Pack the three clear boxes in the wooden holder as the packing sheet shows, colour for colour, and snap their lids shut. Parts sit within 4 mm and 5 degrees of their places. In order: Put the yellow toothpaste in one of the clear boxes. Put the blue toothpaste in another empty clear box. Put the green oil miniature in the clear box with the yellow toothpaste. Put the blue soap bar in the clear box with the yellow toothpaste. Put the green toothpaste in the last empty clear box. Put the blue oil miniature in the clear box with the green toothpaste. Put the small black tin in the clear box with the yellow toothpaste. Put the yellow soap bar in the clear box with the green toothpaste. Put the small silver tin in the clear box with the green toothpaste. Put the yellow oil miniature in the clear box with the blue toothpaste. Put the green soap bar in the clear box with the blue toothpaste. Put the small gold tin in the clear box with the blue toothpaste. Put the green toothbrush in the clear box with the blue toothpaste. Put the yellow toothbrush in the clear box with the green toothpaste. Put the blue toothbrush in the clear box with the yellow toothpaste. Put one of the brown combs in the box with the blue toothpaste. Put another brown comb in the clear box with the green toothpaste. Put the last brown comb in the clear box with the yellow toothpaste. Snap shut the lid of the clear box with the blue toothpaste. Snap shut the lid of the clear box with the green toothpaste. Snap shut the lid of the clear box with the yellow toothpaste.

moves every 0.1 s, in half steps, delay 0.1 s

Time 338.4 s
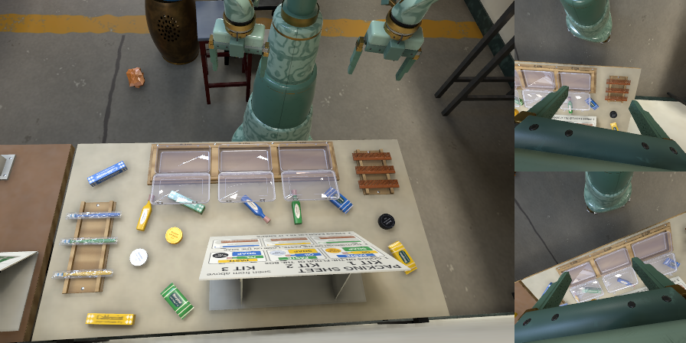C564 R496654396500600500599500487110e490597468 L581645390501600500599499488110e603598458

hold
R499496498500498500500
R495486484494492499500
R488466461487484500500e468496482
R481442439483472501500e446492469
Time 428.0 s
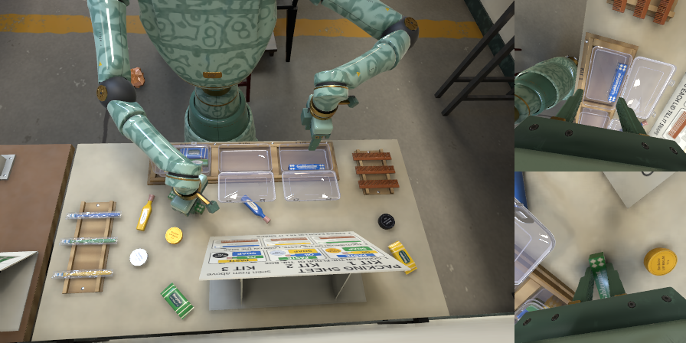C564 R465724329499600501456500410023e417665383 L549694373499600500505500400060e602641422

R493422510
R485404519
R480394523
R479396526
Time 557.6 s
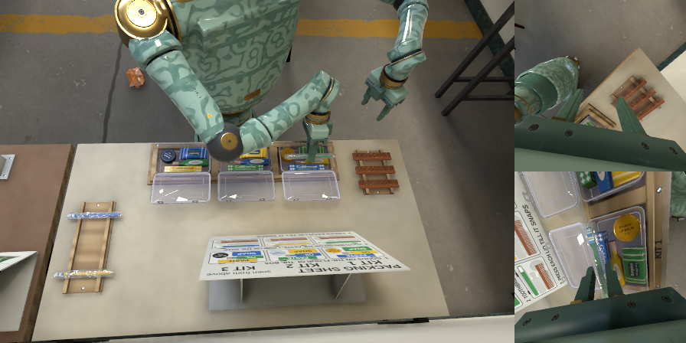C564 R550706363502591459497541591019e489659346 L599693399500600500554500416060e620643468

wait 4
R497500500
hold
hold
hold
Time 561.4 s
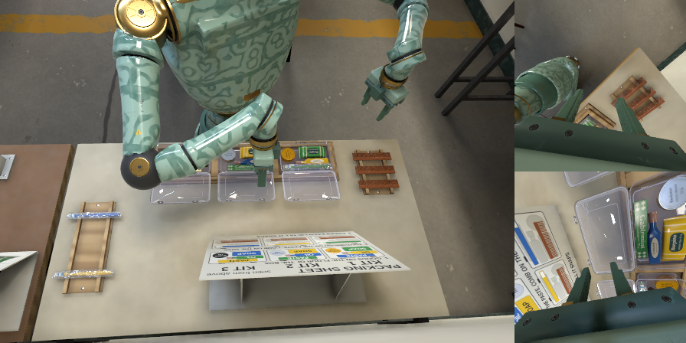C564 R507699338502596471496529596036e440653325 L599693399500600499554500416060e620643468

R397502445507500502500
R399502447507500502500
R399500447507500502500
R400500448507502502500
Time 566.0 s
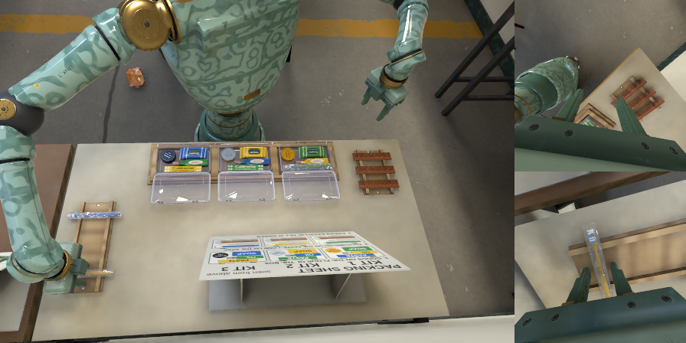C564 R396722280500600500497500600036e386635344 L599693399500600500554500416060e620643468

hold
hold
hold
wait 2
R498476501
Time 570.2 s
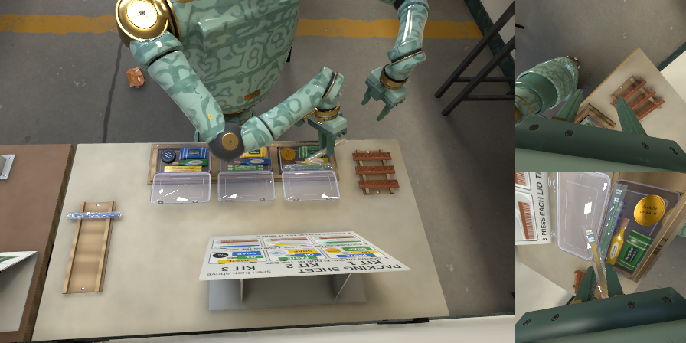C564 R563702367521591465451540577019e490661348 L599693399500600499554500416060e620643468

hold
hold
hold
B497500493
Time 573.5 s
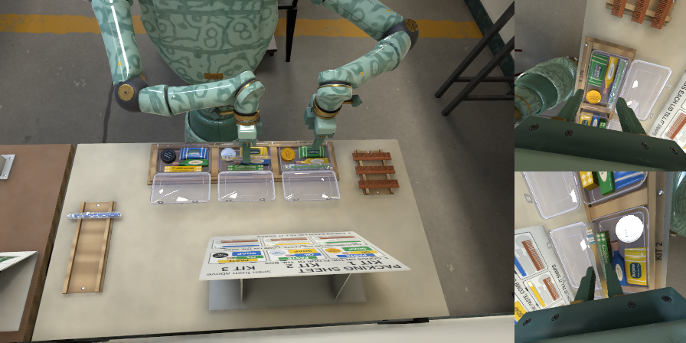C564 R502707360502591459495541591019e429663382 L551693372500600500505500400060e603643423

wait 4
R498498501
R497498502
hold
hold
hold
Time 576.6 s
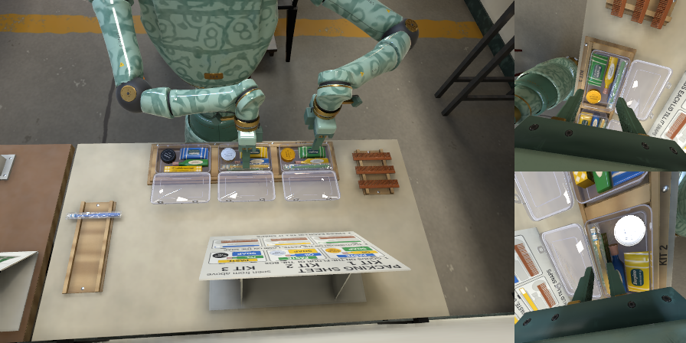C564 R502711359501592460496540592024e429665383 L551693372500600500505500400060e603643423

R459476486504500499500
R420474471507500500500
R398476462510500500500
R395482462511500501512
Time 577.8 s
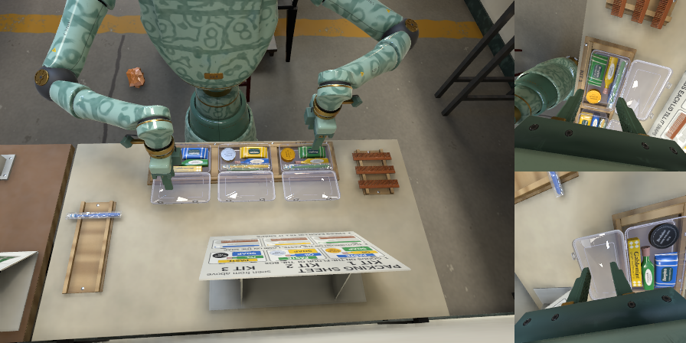C564 R443705338501598481496519598036e381656385 L551693372499600500505500400060e603643423

R395500462511500501500e453490521
R398500462511500501500
R396504463511500501500
R396504463511502501500
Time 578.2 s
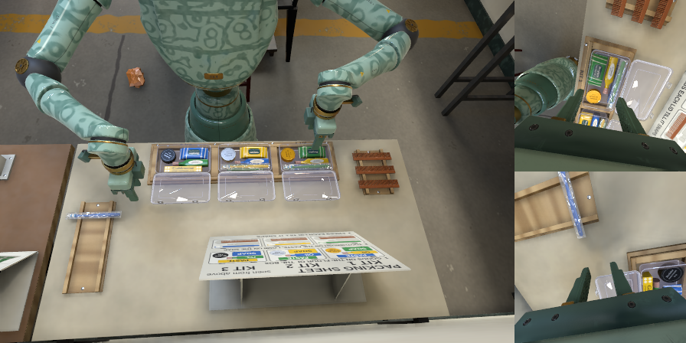C564 R421705330500599490496510599036e372653389 L551693372500600500505500400060e603643423

R396506463511502501500
R399508464510500500500
R418510469508500501500
R440508478506500501500
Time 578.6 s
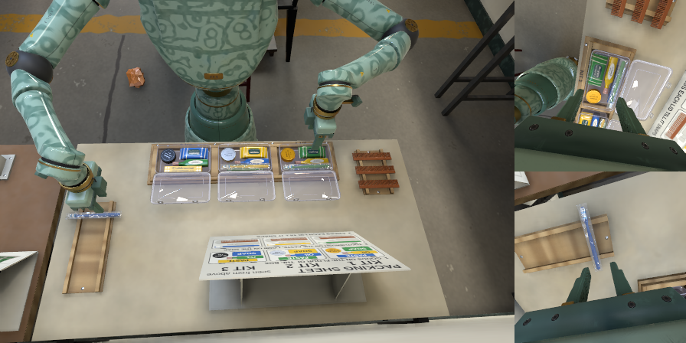C564 R400707323500600498496502600036e369651389 L551693372500600500505500400060e603643423

R463504485504500502500
R478502491
R490500497
hold
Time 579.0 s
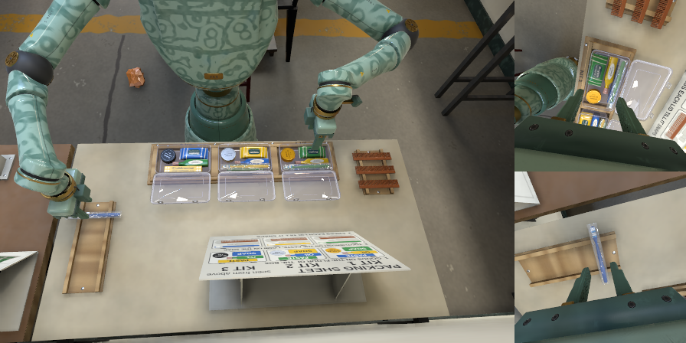C564 R395708321500600500496500600036e370651389 L551693372500600500505500400060e603643423

hold
hold
hold
R500544500
R500584500
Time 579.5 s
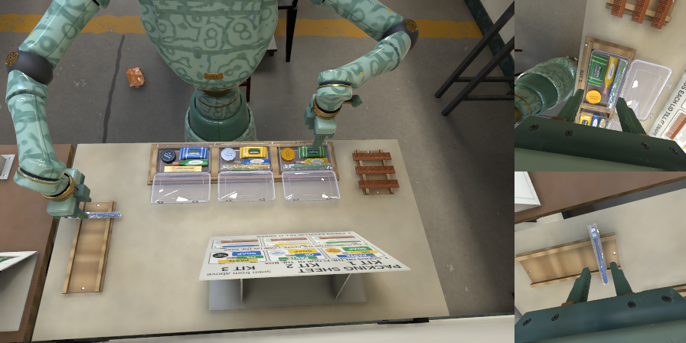C564 R395711321500600500496500600036e371652389 L551693373500600500505500400060e603643423

R498574501
R500536500
R501512502
R501504502
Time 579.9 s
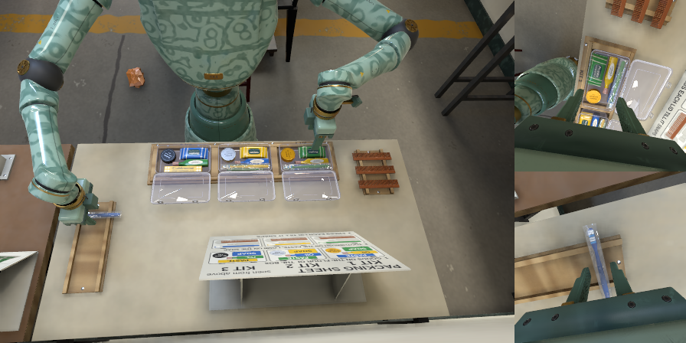C564 R394722321499600500496500600036e374656389 L551693372500600500505500400060e603643423

hold
hold
R498500501500500500473
hold
hold
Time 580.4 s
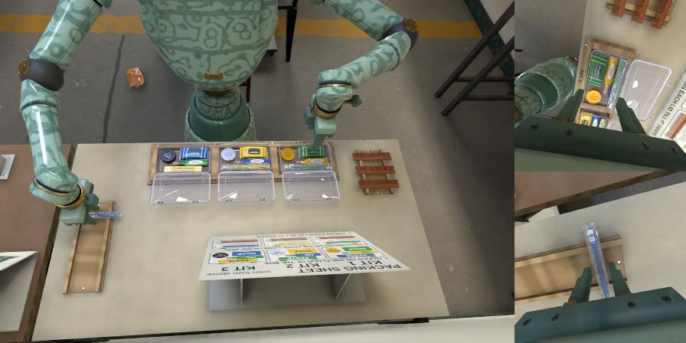C564 R395722321499600500496500600019e374656389 L551693372500600500505500400060e603643423

hold
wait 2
R500476500
R505452504
R530442520492500499500
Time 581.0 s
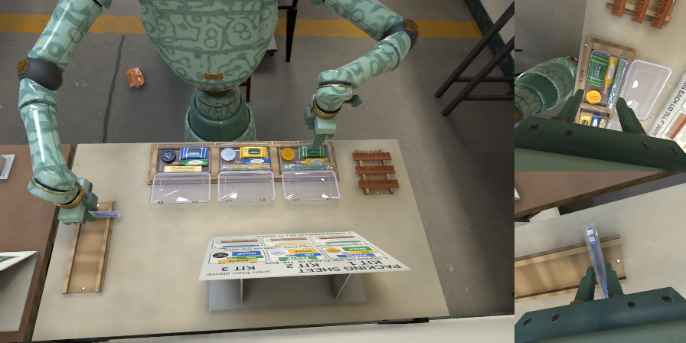C564 R395717321499600500496500600019e372655389 L551693372500600500505500400060e603643423

R559446541486500498500
R573454552484500499500
R580462555486500498500
R583474555486500498500
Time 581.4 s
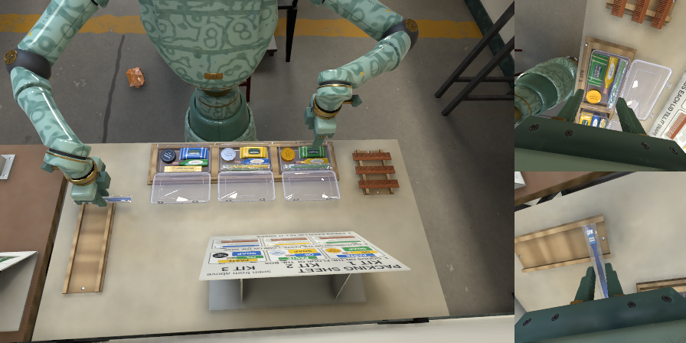C564 R409707330500599488496512599019e365653394 L551693373500600500505500400060e603643423

R584484557486500498500
R585492558483500498500
R588498559483500498500
R588500559484500499500
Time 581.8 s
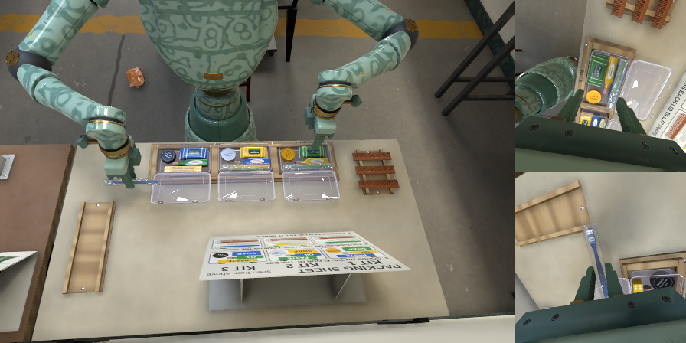C564 R427705342500597476496524597019e367656395 L551693373500600500505500400060e603643423

R587502557484500499500
R585504556483500498500
R583504555483500498500
R568502546487498500500
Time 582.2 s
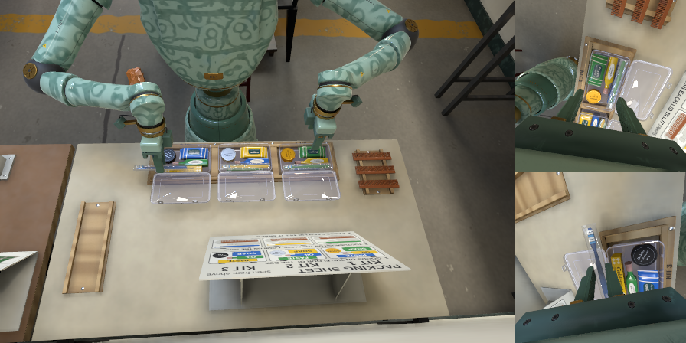C564 R446706354501593464497536593019e375662392 L551693372500600500505500400060e603643423

R551502534492498499500e539526495
R531502521494500499500
R518502514
R509500508497500500500
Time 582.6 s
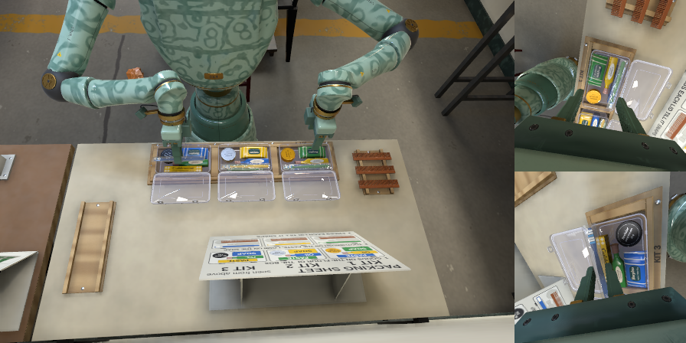C564 R454706359501592460496540591019e382666391 L551693372500600500505500400060e603643423

hold
hold
hold
hold
R504518492503500500500
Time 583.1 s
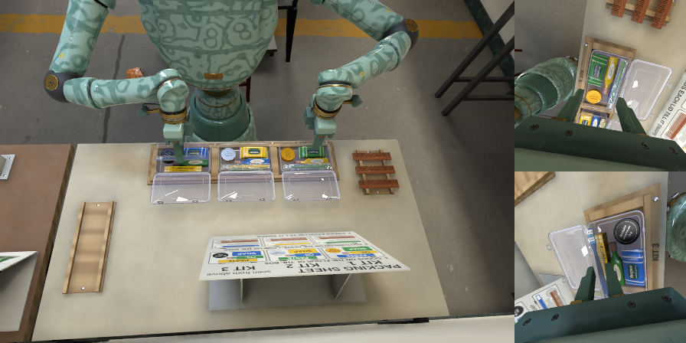C564 R454706360501591459496541591019e382666391 L551693372500600500505500400060e603643423

R506536485
R505540486
R502530493
R500518497
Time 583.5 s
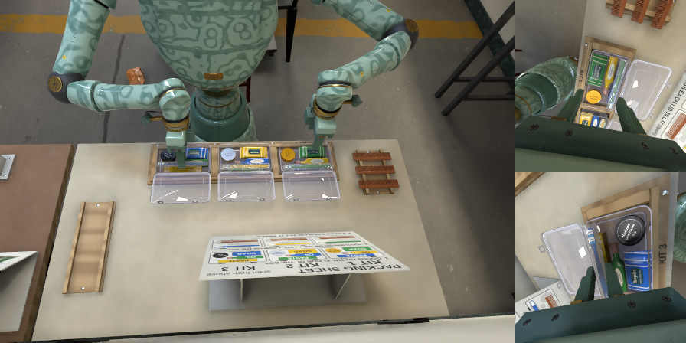C564 R455713357501592460496540592019e383669392 L551693372500600500505500400060e603643423

R500508500500500500510
R500504500500502500505
hold
hold
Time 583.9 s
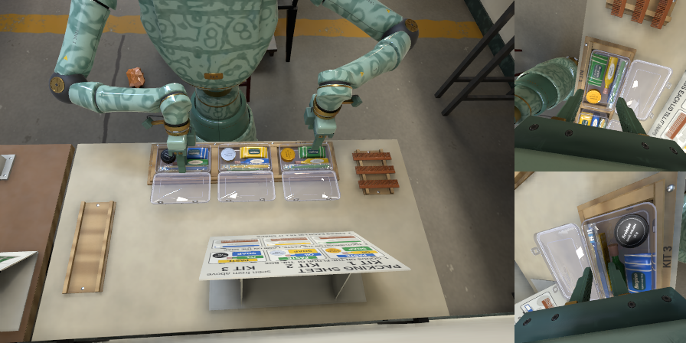C564 R455715357501592460497540592024e384669392 L551693372500600500505500400060e603643423

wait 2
R499496498
R498486501
R498478504
R501484504
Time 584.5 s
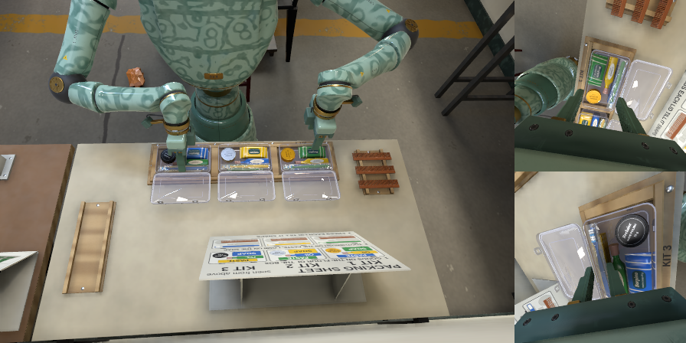C564 R455713357501592460497540592024e383668392 L551693372500600500505500400060e603643423

R501494502
hold
hold
R498492501
R501486502503500500500
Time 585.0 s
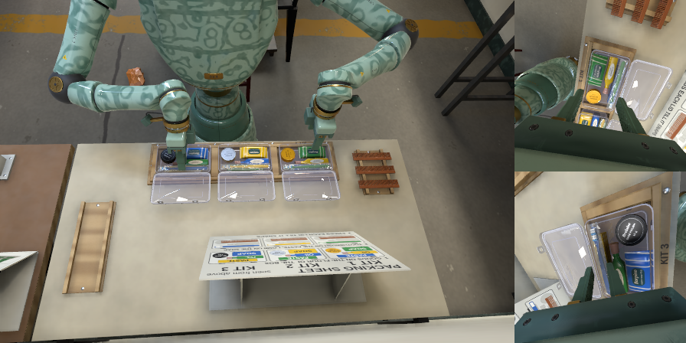C564 R455712357501592460497540592024e383668391 L551693372500600500505500400060e603643423

R510490507516500501500
R519498515528500501500
R525500519537498502500
R524500522538498501500
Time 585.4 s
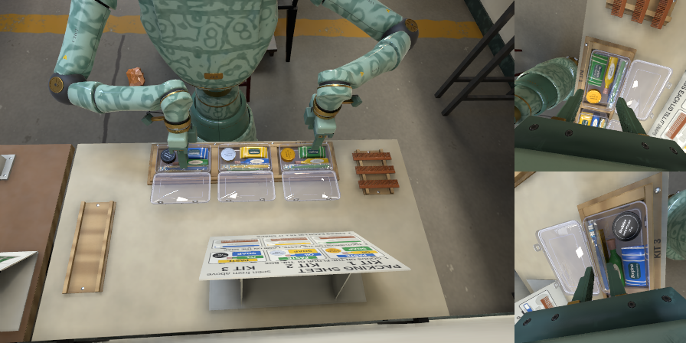C564 R458711359500596474497526596024e388666387 L551693372500600500505500400060e603643423

R524498522538500501500
R523498520536500500500
R515498513521500501500
R506498505508500501500
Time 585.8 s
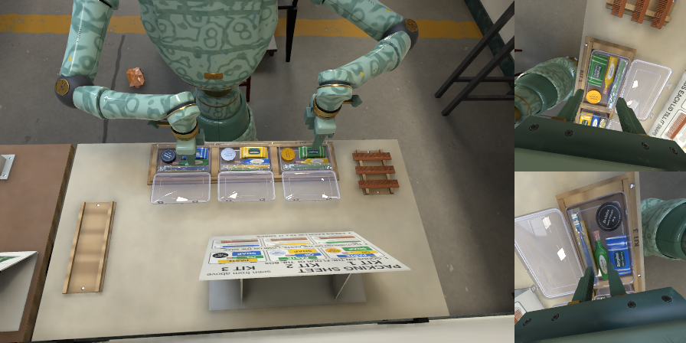C564 R463710363500600500496500600024e394662383 L551693372500600500505500400060e603643423

hold
R498500501500500500476
hold
hold
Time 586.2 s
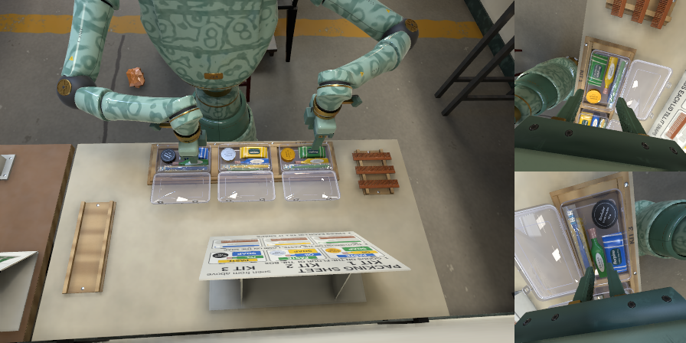C564 R463710363499600501496499600000e394662383 L551693372500600500505500400060e603643423

hold
R500504500
R500526500
R500546500
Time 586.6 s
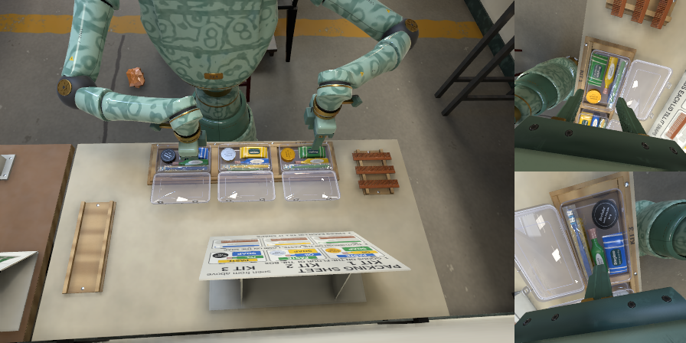C564 R463713363499600501496499600000e394664384 L551693372500600500505500400060e603643423

R498540501
R500522500
R503508500
R506506501
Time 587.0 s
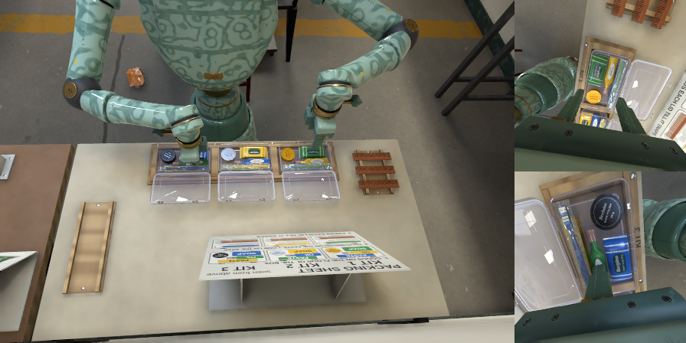C564 R463718363499600501496499600000e395667386 L551693373500600500505500400060e603643423

hold
R501504502
R500494503e500504503
R500484503
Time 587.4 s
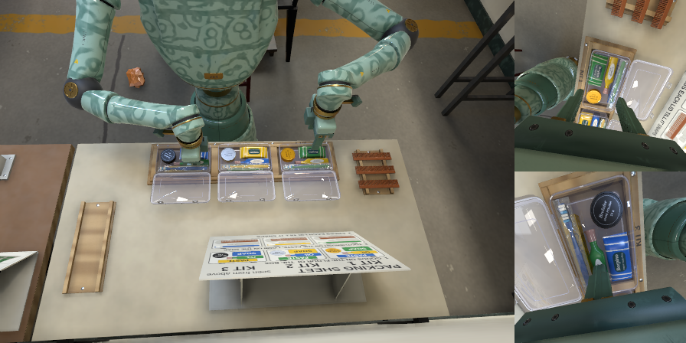C564 R463718363499600501496499600000e395667386 L551693372500600500505500400060e603643423

R501484502
R500492500
hold
hold
R500478500 L548496504
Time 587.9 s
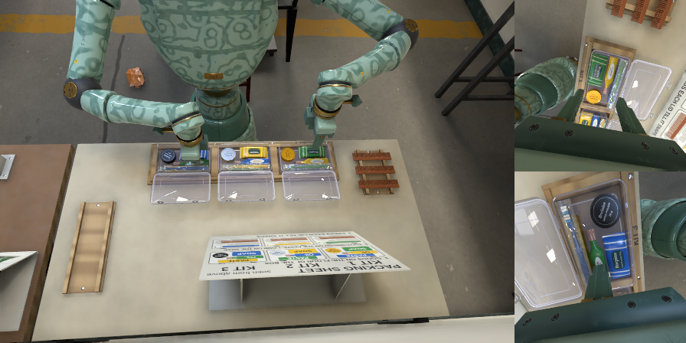C564 R463716363499600501496499600000e395666385 L551693372500600500505500400060e603643423

R496454501 L595492505500500500479
R474436502 L617492508
R447430500 L614496508
R429432499 L610504506
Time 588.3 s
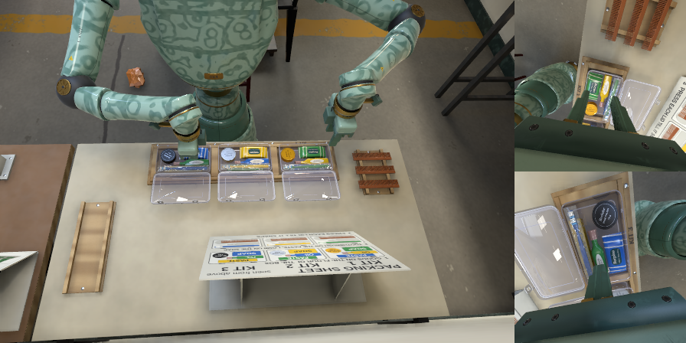C564 R461708363499600501496499600000e392661383 L567692373499600500505500400039e608638433

R423438498500498500540 L609516504
R416450499500498500540e426464522 L608536506
R409464499501500502540e423474534 L599552507
R400482498501500502533e421484545 L586560504
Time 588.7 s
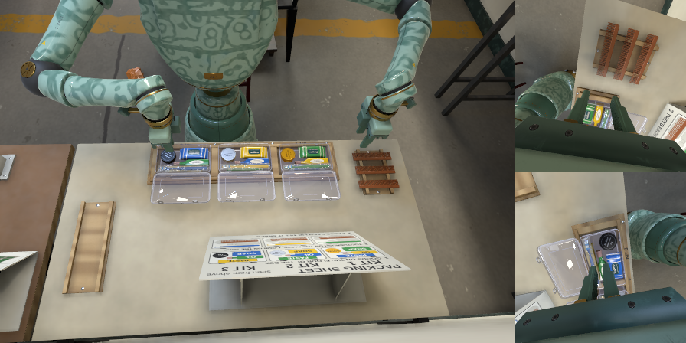C564 R446694363500600500496500600027e377651384 L590696374499600500505500400039e611632443

R398496498e423490554 L571558504499502498500
R398504498 L548542504
R399504499 L524522502
R399506499501500502500
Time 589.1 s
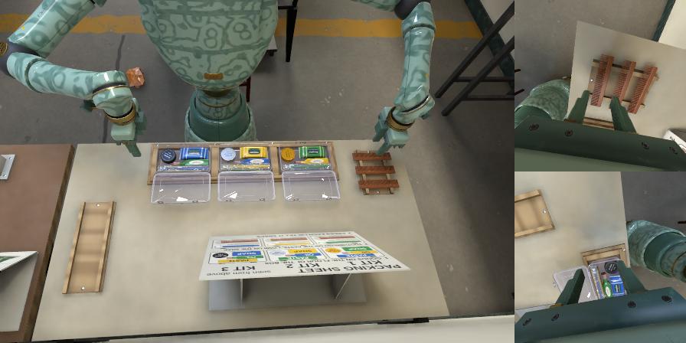C564 R422693363500600500495500600060e357647399 L607707375499600500504500400039e611633444

R405506497
R440504498 L498500501
R478500501
hold
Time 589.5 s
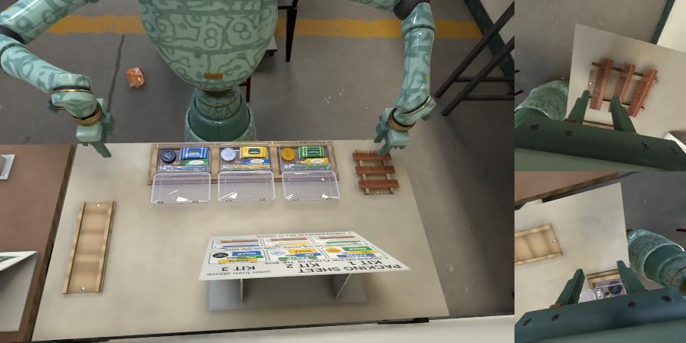C564 R406694362500600501495499600060e350645407 L607708375500600500504500400039e611633444

hold
R500500500
hold
hold
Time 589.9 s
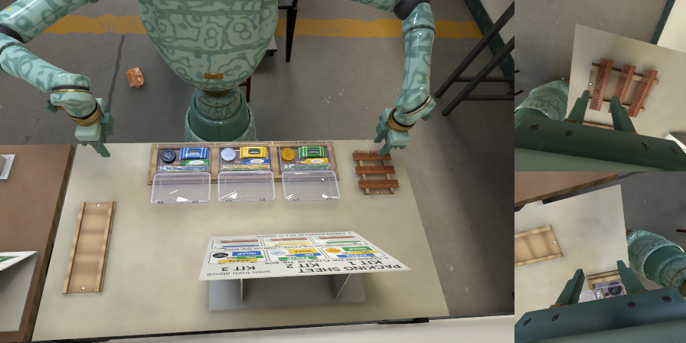C564 R406694362500600501496499600060e350645407 L607708375500600500504500400039e611633444

hold
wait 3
L500524500
L498548501
L498558501
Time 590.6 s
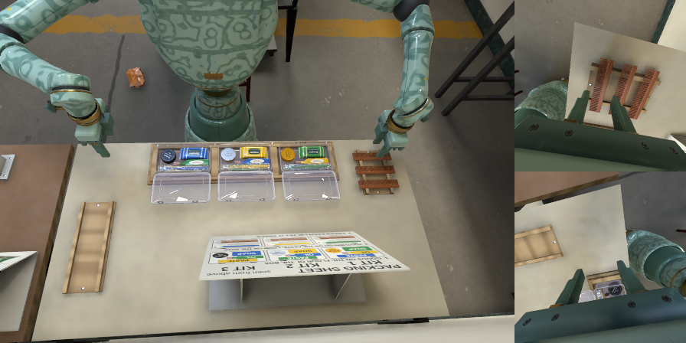C564 R406694362500600501496499600060e350645407 L607713375500600500504500400039e611635443

L500554500
L500542500
L498526501
L500510503
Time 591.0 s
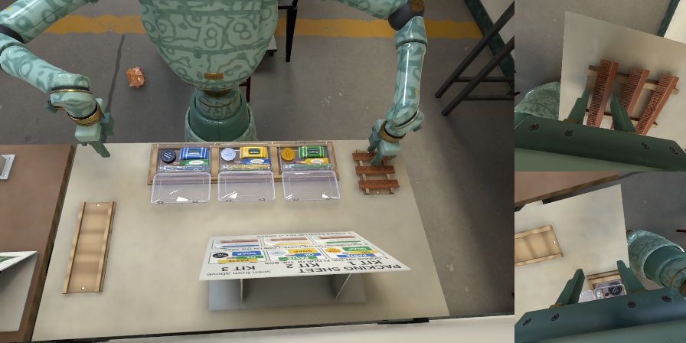C564 R406694362500600501496499600060e350645407 L607722375500600500504500400039e609640442

L500502500
L500500500
hold
L501500502500498500478
hold
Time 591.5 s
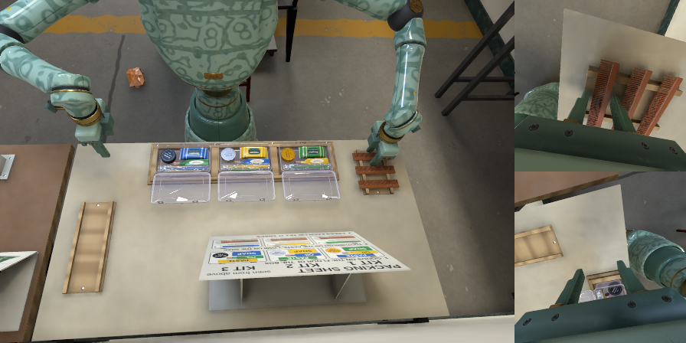C564 R406694362500600501496499600060e350645407 L607723375500600500504500400039e609640442

L500498500
hold
hold
hold
L498476501
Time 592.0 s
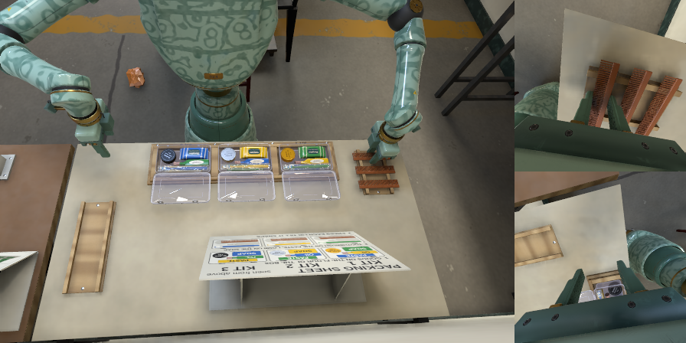C564 R406694362500600501496499600060e350645407 L607723375500600500505500400027e609640442

L493452500
L463438501
L424438500
L403444499
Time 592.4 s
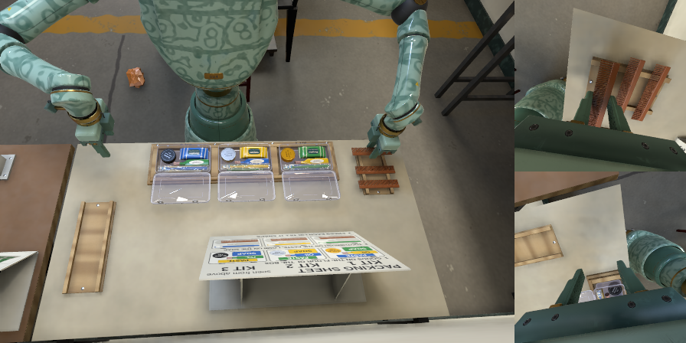C564 R406694362500600501496499600060e350645407 L599711375500600499505499400027e611635443

L394456500
L389476500
L386492499503502500500
L383504499
